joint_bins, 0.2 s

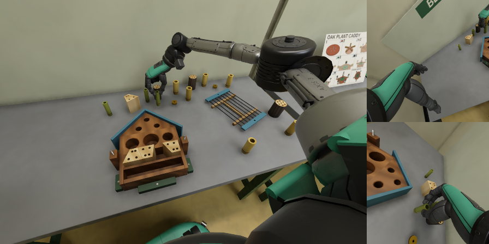R joints 94 38 -101 57 128 -58 -62, 629 -199 110, 1 0 -100, 37 93 1, 13, tips 15 32 125, 24 59 125, 6 60 126, -10 42 57, -22 42 52. L joints 110 85 -64 117 95 -91 24, 410 331 396, 0 0 -100, -99 16 0, 96, tips 15 12 123, 21 -106 124, 4 -106 125, -13 -107 122, -28 -104 102. Torso joints 270. Base. Head -28 43. Camera 115 -39 502, 58 -34 -74, -46 -88 5

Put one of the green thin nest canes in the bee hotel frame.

142 132 132 138 125 113 137 0 128 128 128 128 128 128 128 128 128 128 128 128 128 128 128 127 128 128 128 128 129 128 255 128 128 128 128 128 128 128 128 128 128 128 128 128 128 128 129 128 128 128 128 128
